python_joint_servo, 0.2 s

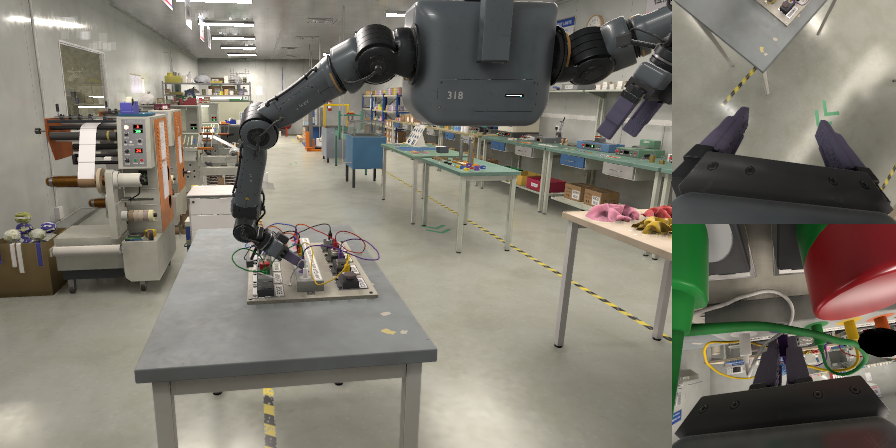R joints -35 59 -86 53 10 57 -27, -290 -430 899, -22 77 -60, -96 -27 0, 13. L joints 129 52 -116 127 -69 50 -156, 307 182 1352, -41 -29 -87, -57 82 0, 94. Torso joints 658. Base. Camera 1237 -397 1408, -97 5 -24, 5 100 1
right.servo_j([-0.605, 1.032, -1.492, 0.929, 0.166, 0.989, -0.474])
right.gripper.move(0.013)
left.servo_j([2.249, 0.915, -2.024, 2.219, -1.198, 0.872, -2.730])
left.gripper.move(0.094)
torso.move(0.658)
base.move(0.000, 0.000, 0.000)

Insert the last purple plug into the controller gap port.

right.servo_j([-0.595, 1.018, -1.491, 0.909, 0.162, 0.993, -0.474])
right.gripper.move(0.000)
